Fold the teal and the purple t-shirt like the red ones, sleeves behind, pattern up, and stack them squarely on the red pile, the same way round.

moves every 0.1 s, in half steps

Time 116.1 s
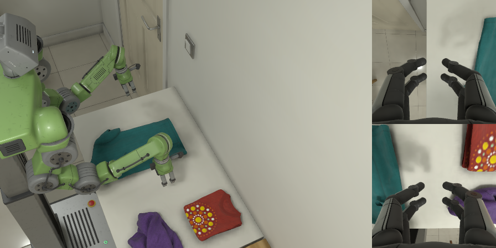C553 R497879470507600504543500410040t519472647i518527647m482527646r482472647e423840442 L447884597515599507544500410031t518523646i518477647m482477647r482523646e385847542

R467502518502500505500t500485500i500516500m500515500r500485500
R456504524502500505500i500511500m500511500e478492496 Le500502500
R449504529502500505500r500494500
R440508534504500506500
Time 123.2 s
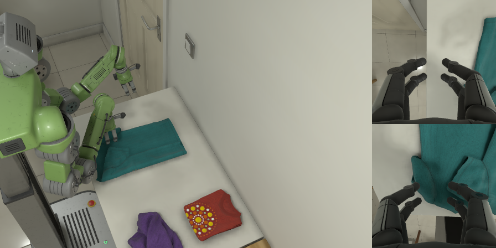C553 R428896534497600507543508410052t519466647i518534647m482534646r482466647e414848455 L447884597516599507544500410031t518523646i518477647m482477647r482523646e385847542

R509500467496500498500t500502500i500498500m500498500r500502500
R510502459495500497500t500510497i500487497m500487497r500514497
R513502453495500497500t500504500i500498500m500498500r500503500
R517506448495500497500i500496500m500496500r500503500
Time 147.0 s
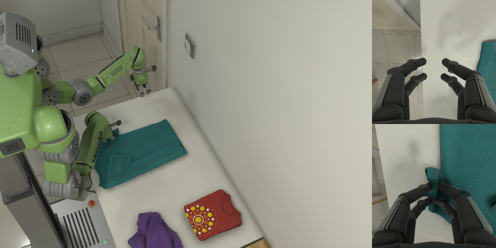C553 R426906540506592540540534415000t519493647i518509647m482506648r482490647e411856439 L466890600509600505544501410030t518523646i518477646m482477646r482523647e400842550

R500498496507500499500 L557508425496500505500
R499498497507500499500 L558510423496500505500
L556512422496500505500
R499498497504502500500 L554514426497500505500
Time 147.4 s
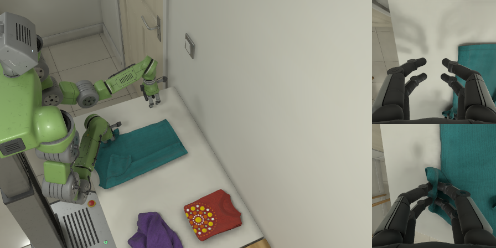C553 R426906540507590544540538417000t519493647i518509647m482506648r482490647e411856437 L478893584504600502544500410030t518523646i518477646m482477646r482523647e407840547

R499498497504502500500 L550514430498500504500
R499498497504500500500 L545516435497502503500
R499498497504500500500 L537520444
L530522454499500502500e526502488
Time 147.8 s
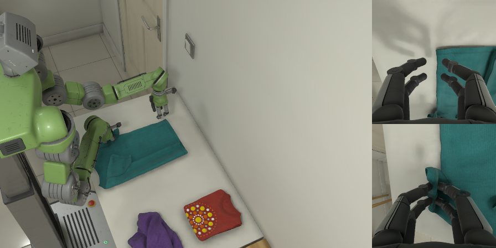C553 R426906540507588546540540417000t519493647i518509647m482506648r482490647e410856435 L488897570501600501543500410030t518523646i518477646m482477646r482523647e415838543

R498498499503500499500 L521522468
L511524481
L503530493498500499500
L499536497
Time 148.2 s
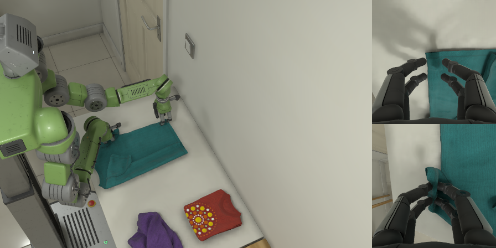C553 R426905540508588547540541418000t519493647i518509647m482506648r482490647e410857434 L491903566500600500543500410030t518523646i518477646m482477646r482523647e417839542

L498534499
L498532499
L498524499
L498514499
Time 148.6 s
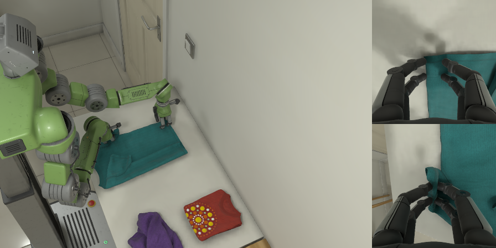C553 R426905540508588547540541418000t519493647i518509647m482506648r482490647e410857434 L491910566500600500543500410030t518523646i518477646m482477646r482523647e418840542

L498506499
hold
hold
hold
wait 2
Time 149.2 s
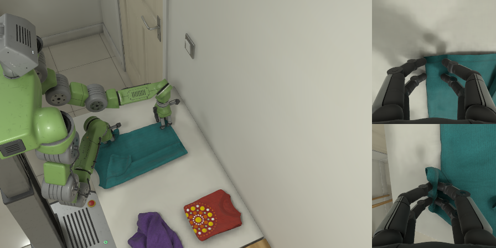C553 R426905540508588547540541418000t519493647i518509647m482506648r482490647e410857434 L491910566500600500543499410030t518523646i518477646m482477646r482523646e418840542

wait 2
R500500500 Lt500496500i500504500m500505500r500495500
L497504497
L498504495t500496500i500504500m500505500
L499504493t500496500i500504500m500505500r500495500
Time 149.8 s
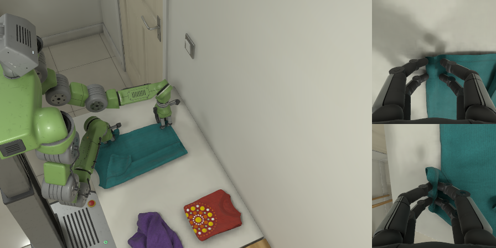C553 R426906540508588547540541418000t519493647i518509647m482506648r482490647e410857435 L492910565501600500543499410022t518519646i518481646m482482647r482518646e418840542

Lt500496500i500504500m500505500
L498504495t500496500i500504500m500505500r500496500
L499504493t500496500i500504500m500505500r500496500
L499504493t500496500i500504500m500505500r500496500
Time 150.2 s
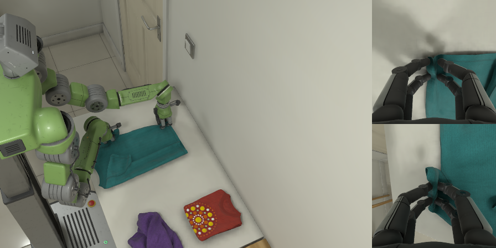C553 R426905540508588547540541418000t519493647i518509647m482506648r482490647e410857435 L492910564501600500543499410012t518513646i518485646m482487647r482514646e418840541

L499502493t500496501i500504501m500505500r500496501
L499502493t500496501i500504501m500506500r500496501
L498504495t500496500i500505500m500506499r500496500
L498504495t500495500i500506500m500506500r500495500
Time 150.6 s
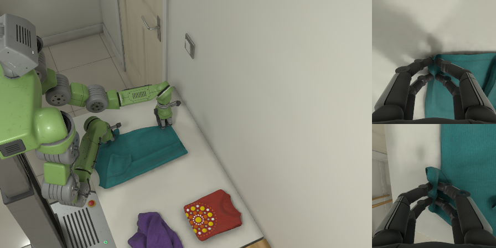C553 R426905540508588547540541418000t519493647i518509647m482506648r482490647e410857435 L492910563501600500543500410004t518509647i518489647m482492647r482510647e418840541

Lt500495500i500506500m500506500r500495500
Lt500495500i500507499m500507499r500494500
Lt500493499i500508498m500504498r500493499
Lt500492497i500511496m500512495r500490496
Lt500481490i500528485m500529484r500474486
Lt500471482i500541472m500542471r500461473
Lt500468478i500545466m500546465r500457467
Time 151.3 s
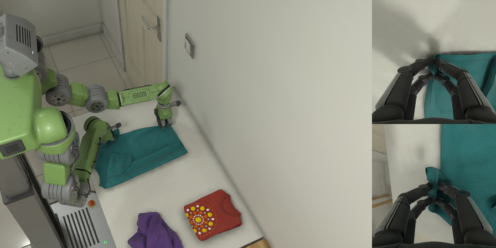C553 R426905540508588547540541418000t519493647i518509647m482506648r482490647e410857435 L493910563501600500543500410000t518506648i518490648m482493648r482508648e419840541

hold
Li500545467r500457468
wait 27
R498498499
R498496499 L496504498
R501494498 L496502498502500501500
R502490496 L496500498504500502500
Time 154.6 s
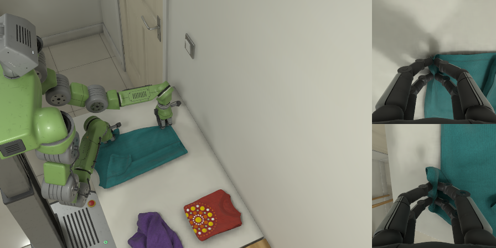C553 R426905540508588547540541418000t519493647i518509647m482506648r482490647e410857434 L493910563500600501543500410000t518506648i518490648m482493648r482508648e419840541

R503486493 L497496497
R502484492 L498492495503500503500
R504482491 L500488496505500503500
R505480489 L502486496505500503500
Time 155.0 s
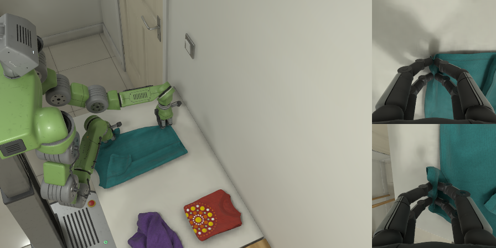C553 R427901538508588547540541418000t519493647i518509647m482506648r482490647e410857433 L493908562499600504543504410000t518506648i518490648m482493648r482508648e419839540

R507478485 L501486494504500502500
R508478484 L502484492504500502500
R509480480 L503488495505500503500
R510482478 L503490493505500503500
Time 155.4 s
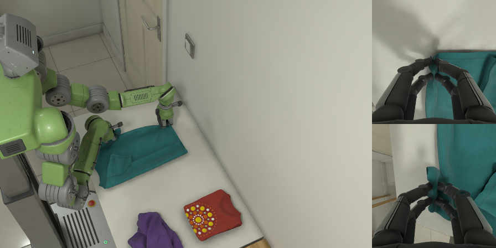C553 R429897535508588547540541418000t519493647i518509647m482506648r482490647e410856431 L493906561497600507543507410000t518506648i518490648m482493648r482508648e420838539

R511482476 L502492490504500502500
R511482476 L502490490504500502500
R512484475 L504492491504500502500
R513486473 L504492491504500502500
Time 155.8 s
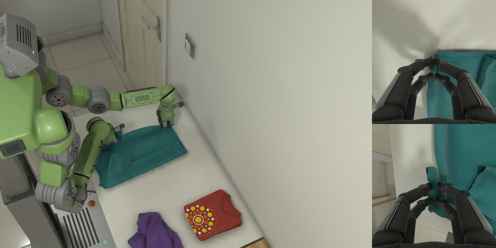C553 R432894529507588547540541418000t519493647i518509647m482506648r482490647e408855427 L494904559496599509543510410000t518506648i518490648m482493648r482508648e422837537

R513488471 L502494490
R515492472 L502496490502500501500
R514494474 L502498490502500501500
R513500473 L502498490502500501500
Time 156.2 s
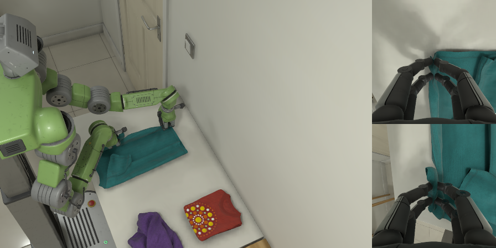C553 R435892524507588547540541418000t519493647i518509647m482506648r482490647e406854423 L495904557495599511543512411000t518506647i518490648m482493648r482508648e423837536

R512504475 L504500491502500501500
R514508474498502499500 L504500491
R514510474496502498500 L504500491502500501500
R512512475 L502502492
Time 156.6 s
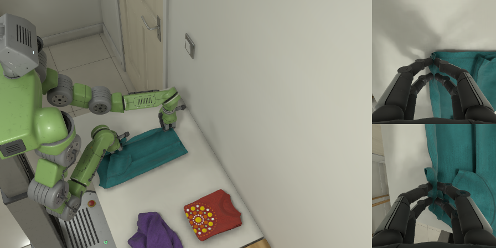C553 R439894518508588546540540417000t519493647i518509647m482506648r482490647e404853420 L497904556494599512543513411000t518506647i518490648m482493648r482508648e424836535

R512514475496500498500 L502502492
R514516475 L502504492
R513518477497500497500 L503504493
R510518478 L503504495
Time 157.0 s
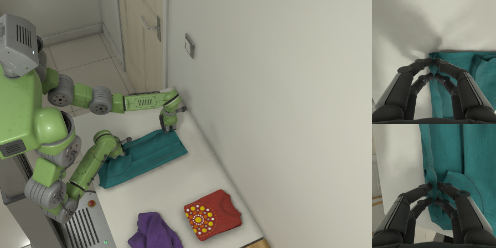C553 R442898513509589544540537416000t519493647i518509647m482506648r482490647e401853418 L497905554494599512543514411000t518506647i518490648m482493648r482508648e425835535

R509518480498500499500 L501504494
R508520482498500499500 L501504494
R507520485496500498500 L500506496
R506518487 L502506496
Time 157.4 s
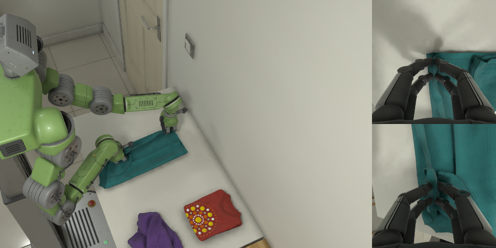C553 R444902509510590543540536416000t519493647i518509647m482506648r482490647e399853416 L498906553494599512543514411000t518506647i518490648m482493648r482508648e426835534

R505516489 L502504496
R504514491499500497500 L501502498
R503512495 L498504499
R500510496498500499500 L498504499
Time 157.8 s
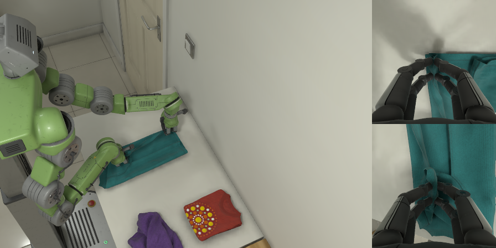C553 R445905508511590542541535416000t519493647i518509647m482506648r482490647e398853416 L498907553494599512543514411000t518506647i518490648m482493648r482508648e426835534

R500506496
L498500499
hold
R498500499
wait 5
L497500501
hold
hold
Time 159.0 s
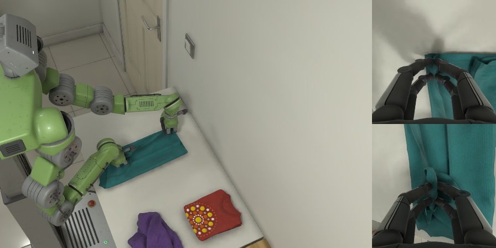C553 R445905507510590542541534415000t519493647i518509647m482506648r482490647e398853416 L498908553494599512543513411000t518506647i518490648m482493648r482508648e426835534

L497498501
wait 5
Rt500526484i500462474m500463473r500537475 Lt500474483i500540473m500540472r500462474
Rt500509493i500482489m500484489r500518489 Lt500491493i500519488m500518488r500483489
Rt500490499i500507498m500509498r500494498 Lt500511498i500495497m500493497r500507497
Rt500485500i500515500m500517500r500487500 Lt500516499i500486499m500485498r500514499
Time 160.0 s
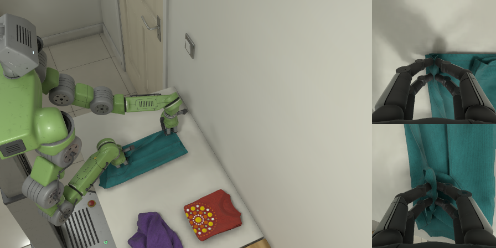C553 R445905507510590542541534415006t519488646i518510645m482509645r482489645e398853416 L498908553494599512543514411005t518511645i518490645m482491645r482510645e426835534

Rt500484501i500518501m500519501r500484501 Lt500517501i500483501m500482500r500517501
Rt500490501i500512501m500513501r500489501 Lt500510501i500488501m500487501r500512501
Rt500498500i500504500m500504500r500496500 Lt500502500i500496500m500495500r500504500
Lm500500501
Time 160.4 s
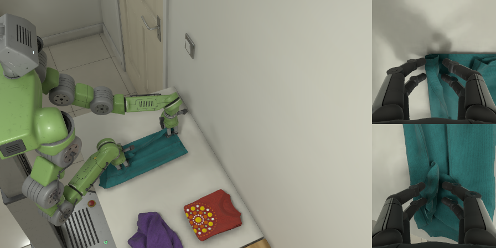C553 R445905507510590542541534415032t519476647i518524647m482524647r482476647e398853416 L498908553494599512543514411032t518524646i518476646m482476646r482524646e426835534

R497500501498500499500i500499500r500501500 Lm500501500r500499500
R498500499496500498500
R500500500494498499500 L498498499497500497500
R501498498489498499500 L499498497494500495500
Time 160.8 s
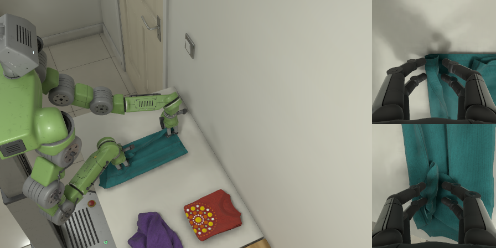C553 R445906507510592539541531415031t519477647i518523646m482523647r482477647e398853417 L498908553495599511543512411031t518523646i518476646m482477646r482523646e426835534

R499498497487498500500 L500500496493500497500
R499500497487498500500 L500500496493500497500
R502500496487500500500 L500500496491500496500
R503498495487500499500 L500498496491500496500
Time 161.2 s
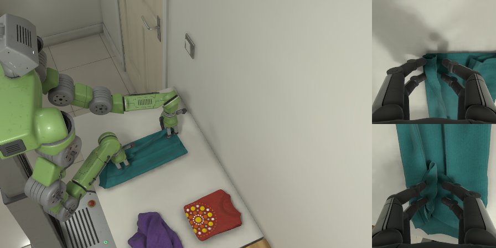C553 R446906506510595530542523412031t519477647i518523646m482523647r482477647e401853420 L499908551498600505543505410031t518523646i518476646m482477646r482523646e425836535

R501498494487498499500 L501498494493500497500
R502500492487498500500 L502500492495500497500
R502500492488500501500 L502500492495500497500
R502500492491500500500 L502498492
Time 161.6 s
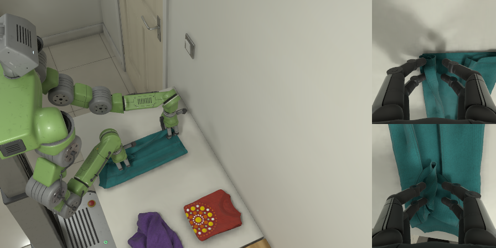C553 R446906504510597522542516411031t519477647i518523646m482523647r482477647e403853423 L500908550499600501543501410031t518523646i518476646m482477646r482523646e424837536

R503500493491498500500 L502498492498500499500
R504500491493498501500 L502498490498500499500
R505500489493500501500 L502500490
R503500488493500501500 L502500490498500499500
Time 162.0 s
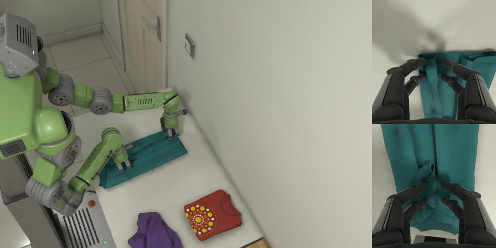C553 R447906502509598516543511410031t519477647i518523646m482523647r482477647e404853425 L501908548500600500543500410031t518523646i518476646m482477646r482523646e425836536

R506500487493500501500 L502498490
R507500485493500501500 L504498491499500497500
R507500485493500501500 L504498491
R505500485493500501500 L503498488498500499500
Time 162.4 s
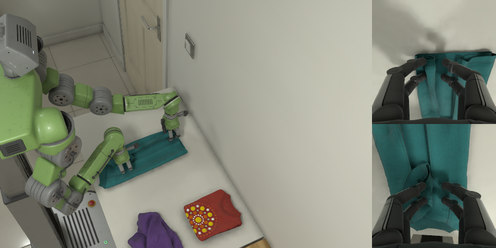C553 R449906499508599511543507410031t519477647i518523646m482523647r482477647e404853426 L502908546501600499543499410031t518523646i518476646m482477646r482523646e425836535

R505500485493500501500 L504498486
R508500484493500501500 L504498486498500499500
R508498482494500499500 L506498487
R509498480496500500500 L506498487
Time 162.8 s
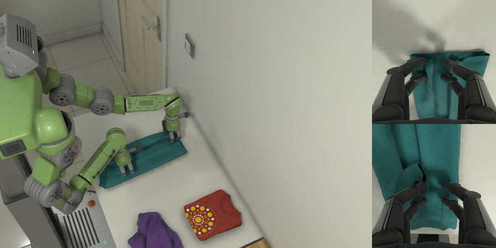C553 R451906495507599507543503410031t519477647i518523646m482523647r482477647e404852427 L503908543501600498543498410031t518523646i518476646m482477646r482523646e426835534

R509500480495500502500 L504498486
R509500480495500502500 L504500486498500499500
R509500480496500500500 L507500485
R508500477497500501500 L507498485i500502500m500501500r500499500
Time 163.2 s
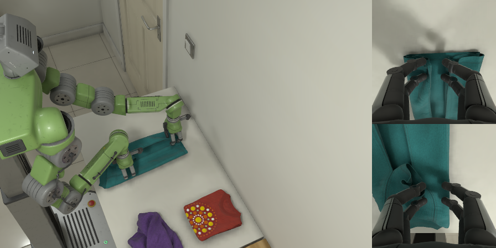C553 R453906491506600504543501410031t519477647i518523646m482523647r482477647e404852427 L505908540501600497543497410031t518523646i518476646m482477646r482523646e428834533

R510500478497500501500 L507498485t500496499i500507498m500507498r500494498
R510500478497500501500 L505498485t500494498i500510497m500510497r500491497
R508500482497500501500 L504498486i500508498m500508498r500492498
R506498487 L502498492t500498500i500503500m500503500r500497500
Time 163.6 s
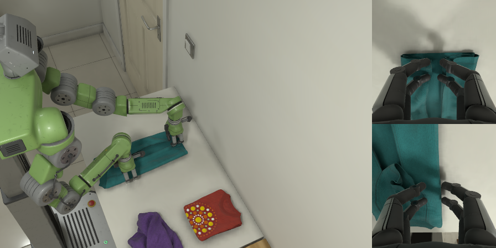C553 R455907487505600503543500410031t519477647i518523646m482523647r482477647e402851427 L506908537501600497543497410016t518518644i518485644m482486644r482515644e429833532

L500498496i500499501m500499501r500501501
R499498497 Li500498501
Lt500501501i500498501m500498501r500502501
Li500498501m500498501r500502501
R497500501 Li500498501m500498501r500502501
hold
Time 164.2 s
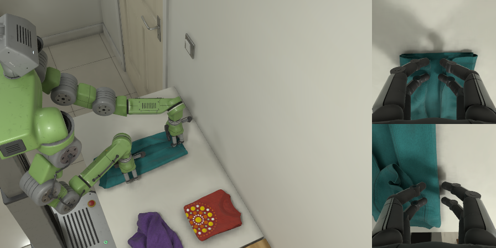C553 R456906486505600502543500410031t519477647i518523646m482523647r482477647e402851427 L506908537501600497543497410020t518519646i518483646m482483646r482517646e430833532

R498496499 L498496499
R499490497 L498492499
R500480496 L500482496502500501500i500499500
R502472492 L501472494505500503500
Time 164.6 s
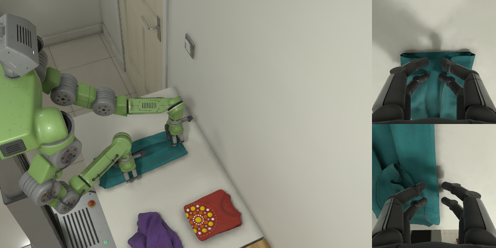C553 R456904485505600502543500410031t519477647i518523646m482523647r482477647e402851427 L507906536501600498543498410021t518519646i518482646m482482646r482518646e430833531

R506464487 L500466496
R510458483 L498464499m500499500
R518454475 L492462507503500499500t500504501i500495501m500495501r500505501
R530454468 L484462519
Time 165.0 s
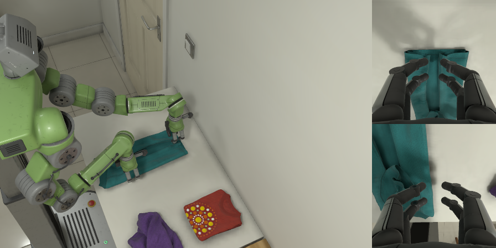C553 R459895481505600503543501410031t519477647i518523646m482523647r482477647e401848427 L506898537501600500543500410025t518521646i518479646m482480646r482520646e429832531

R541456464499500497500 L477466531501500498500
R551460462500500496500 L473468540501500498500m500498500
R559464463 L469472547502500496500
R562468465501500498500 L468474549502500496500
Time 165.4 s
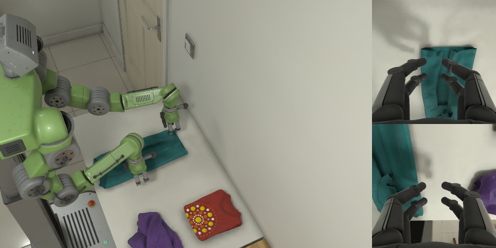C553 R471887473506600504543501410031t519477647i518523646m482523647r482477647e402845432 L501892546504600501543500410030t518522647i518477647m482477647r482522647e423835533

R562476471 L466478550
R558484478500500496500 L467482548503500499500
R559490487 L468486545503500497500
R558496494 L471488544
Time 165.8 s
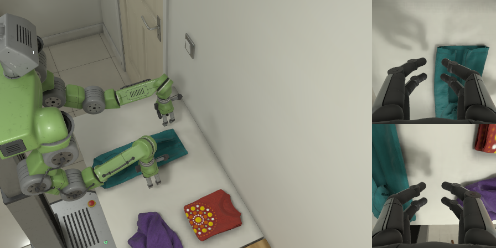C553 R484884469508600504543500410031t519477647i518523646m482523647r482477647e410844437 L494888556506600503543500410030t518522647i518477647m482477647r482522647e417837537

R559498501 L471490544501500498500
R563498507 L471490544501500498500
R564498510 L470492541
R562498513 L471494539501500498500
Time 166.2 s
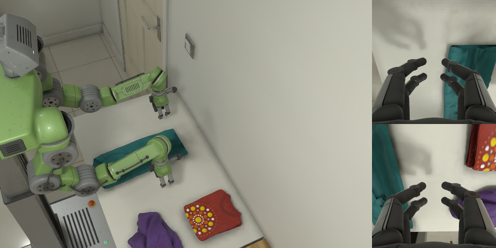C553 R498884471507600504543500410031t519477647i518523646m482523647r482477647e422843441 L489887565507600503543500410030t518522647i518477647m482477647r482522647e412839540

R553498514 L476496533
R542498513 L478498528
R527498508 L484498519503500499500
R517498506 L490498513
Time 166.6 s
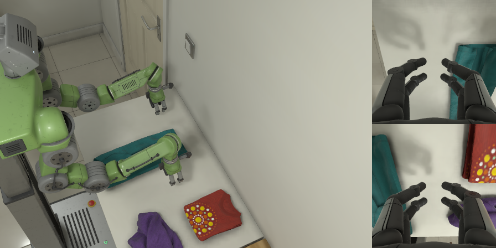C553 R506884473508600504543500410031t519477647i518523646m482523647r482477647e431842444 L485887571508600504543500410030t518522647i518477647m482477647r482522647e409840541

R507498503
L497498501
R498500499500500500500
hold
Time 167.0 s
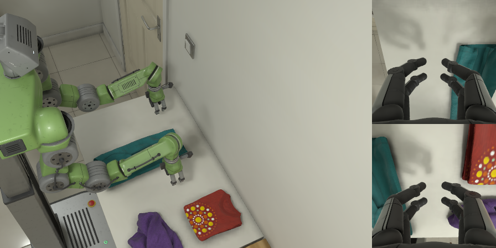C553 R507884473508600504543500410031t519477647i518523646m482523647r482477647e432842445 L485887571508600504543500410030t518522647i518477647m482477647r482522647e409840542

Rt500499500i500501500m500501500r500499500 Lt500501500r500501500
Rt500495500i500505500m500505500r500495500 Lt500506500i500495500m500495500r500506500
R497498501500502500500 L498498499500498500500
R499498502500504500500m500503500 L498498499500496500500r500504500
R501498503500506500500 L498498499497494501500
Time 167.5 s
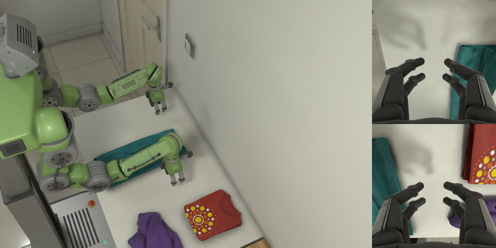C553 R507884474508600504542500409040t519472647i518528647m482528647r482473647e432842445 L485886571508600504545500410040t518528647i518473647m482473647r482528647e409840542

R503498503501508503500 L498500499497490501500
R504498506501512503500 L500500500500488500500
R505500509500514500500 L501500498500486500500
R504500511500516500500 L501498498497484501500
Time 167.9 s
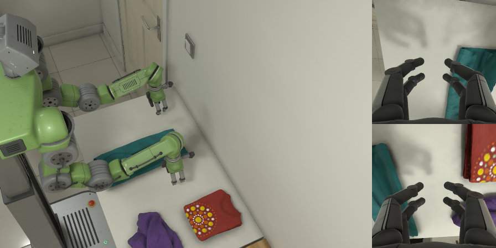C553 R508884475507600503535501406040t519472647i518528647m482528647r482472647e434842446 L485887571507600504552500414040t518528647i518472647m482472647r482528647e410839542

R504498511501518503500 L501498498497482501500
R505498513501520503500 L502498496497480501500
R506502516501524503500 L503500495497478501500
R507502519501526503500 L503502493497474501500
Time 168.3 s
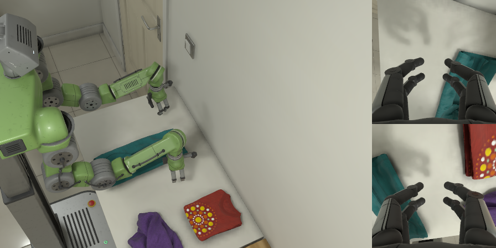C553 R509884478505600503520502402040t519472647i518528647m482528647r482472647e437841448 L486887570506600503564498423040t518528647i518472647m482472647r482528647e411839542

R506502520501526503500 L505502494497472503500
R505502522499526502500 L506500492497474501500
R504504524499528502500 L506502492499474502500
R504502524501528503500 L505502489499472502500
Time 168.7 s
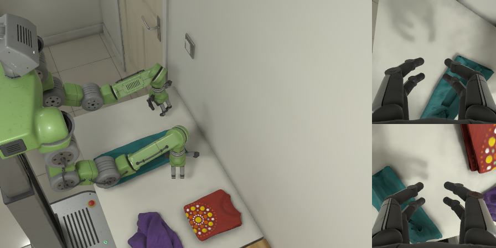C553 R511885483504600501500501400040t519472647i518528647m482528647r482472647e440841450 L487888569504600502578498437040t518528647i518472647m482472647r482528647e413839542

R504502524501528503500 L505500489497472501500
R503504526499526502500 L506504487497474501500
R503506528499526502500 L507504485499474502500
R503506528502526501500 L509502486499472502500
